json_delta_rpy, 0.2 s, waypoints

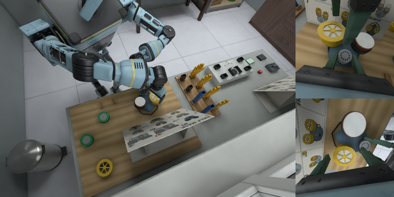R 601 8 128, 1 -1 -100, -100 -3 -1, 96. L 525 10 78, 69 -33 -65, -42 -91 1, 42. Base. Camera 780 -317 839, -24 36 -90, 72 69 8

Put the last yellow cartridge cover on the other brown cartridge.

{"right": {"position": {"x": -11.8, "y": -45.7, "z": 4.0}, "rotation": {"roll": -0.2, "pitch": 0.5, "yaw": 6.0}}, "left": {"position": {"x": -0.1, "y": 0.0, "z": 0.2}, "rotation": {"roll": 0.1, "pitch": 0.0, "yaw": 0.0}, "grip": 0.29}, "base": {"forward": 0.4, "left": 0.2, "turn_left": 0.0}}
